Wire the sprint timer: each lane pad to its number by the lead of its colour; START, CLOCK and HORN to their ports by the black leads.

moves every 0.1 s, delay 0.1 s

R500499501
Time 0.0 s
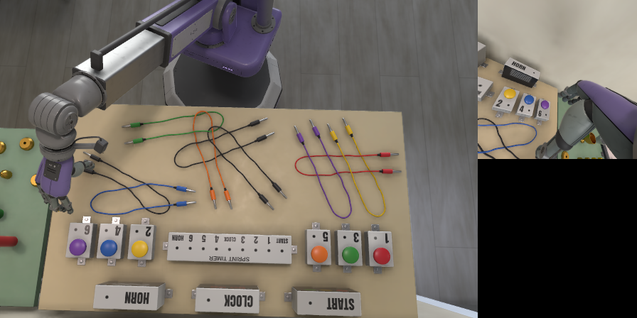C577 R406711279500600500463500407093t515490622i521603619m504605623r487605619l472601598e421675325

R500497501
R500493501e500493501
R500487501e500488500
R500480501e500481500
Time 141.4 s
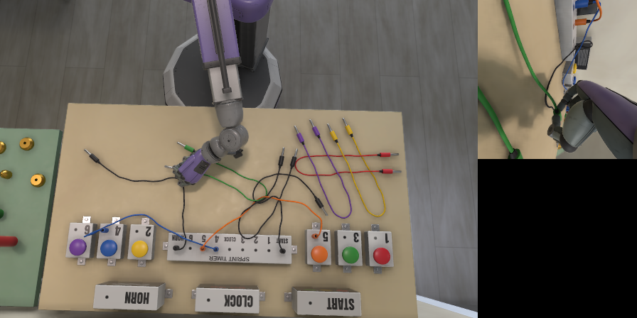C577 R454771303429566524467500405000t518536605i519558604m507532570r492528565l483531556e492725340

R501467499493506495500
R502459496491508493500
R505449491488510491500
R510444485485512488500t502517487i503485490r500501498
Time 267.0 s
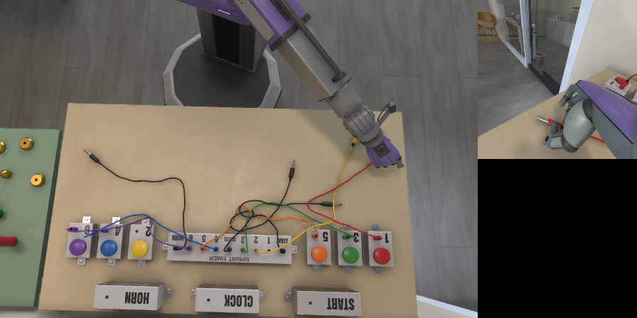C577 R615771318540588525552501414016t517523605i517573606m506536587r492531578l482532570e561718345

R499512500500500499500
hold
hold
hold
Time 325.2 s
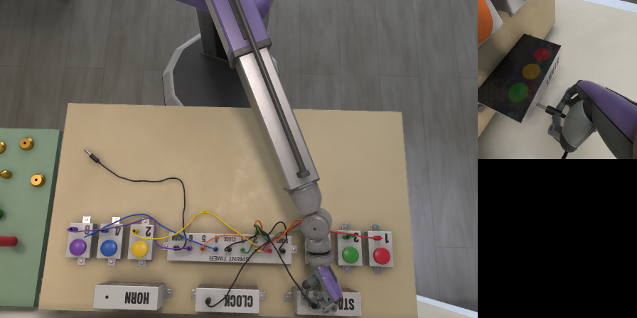C577 R547745208451541423585501447000t518537605i519557602m507533570r492528564l483531556e537714283

R499508500
R499508500
R499508500
R498510500
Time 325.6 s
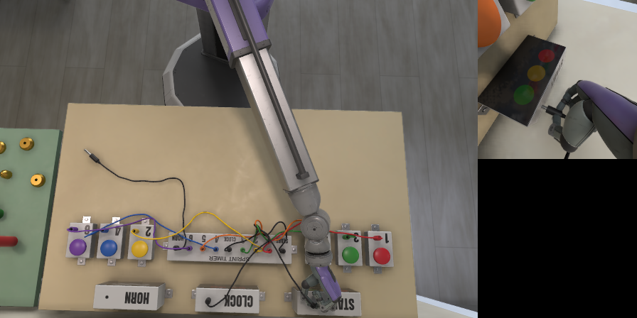C577 R547748208451541423585501447000t517537605i519557602m507533570r492528564l483531556e537717283

R498511499
R498509500
R498508500
R498507500
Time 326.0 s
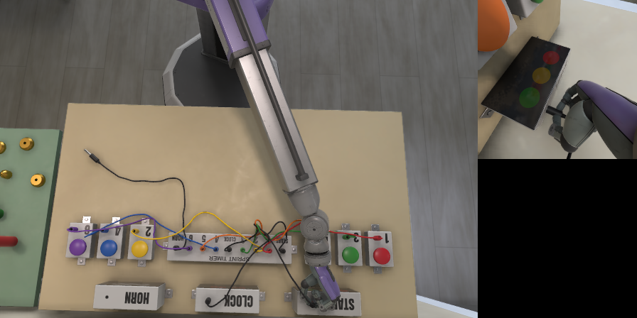C577 R547750208452541423585501447000t517537605i519557602m507533570r492528564l483531556e537719282

hold
hold
hold
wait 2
R499502500t503517489i503485490
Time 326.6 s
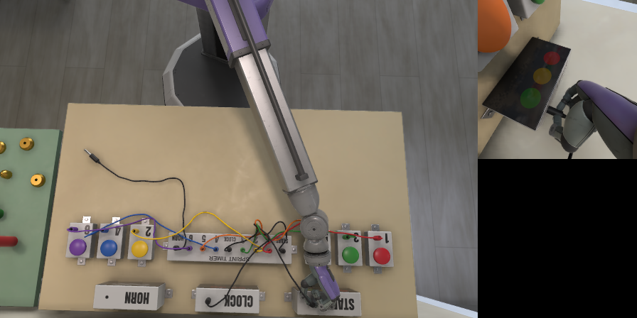C577 R547751208452542423585500447000t516537605i519558603m507533570r492528564l483531556e537720282

R499499501t501500500i500500501r500500499l501500500
R499498501t500499500i500501500r500500501l500500501
Rr499500500l500500501
Rt500500498i500500499r500500499l500500501
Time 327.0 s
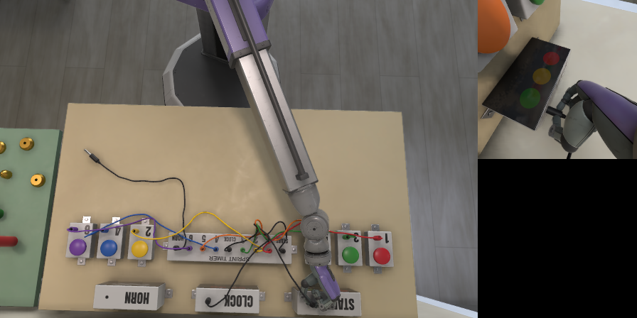C577 R547750208451542423585501447000t516535606i519559604m507533570r492528565l483531556e537719283

R500498501t500499499i500501500r500500499l500500499
R502497504t500495499i499504501m500500501r501500500l500500501
R504495508t500493499i498508502m500502505r500501506l500500503
R507490513t501494499i499506502m500501510r499501506l500500507
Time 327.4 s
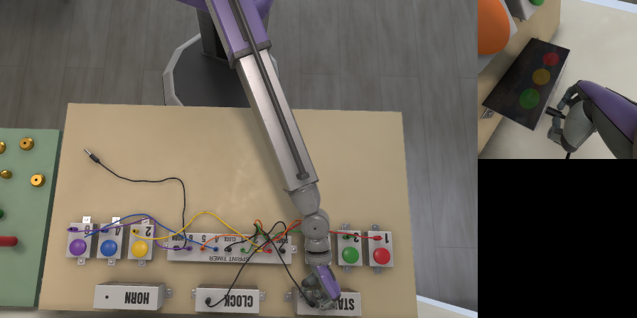C577 R548750209451541423585501447001t516532605i519562604m507533571r493528565l483531557e537719283

R510486517t501498499m500500509r499502509l500501510
R510482518m500502509r499502507l500501509
R509482516t501501500m499502507r500501503l500500505
R505487510i500499500m499502504r500501503l500500504
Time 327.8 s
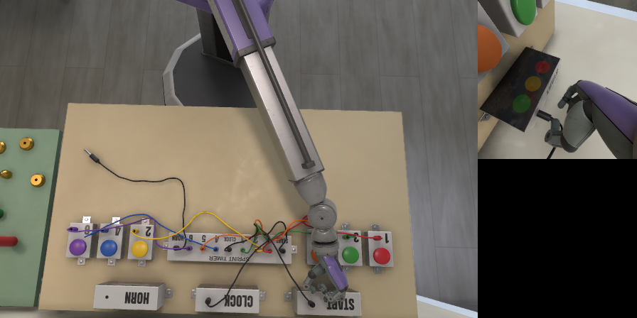C577 R551745215451541423585501447008t517528604i518567605m507535582r492531576l483531567e540715289

R502494505t500501500m500501503
Rm500501502l500501502
hold
Rl500501501
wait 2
R497492507502504500500t500496500i499504500
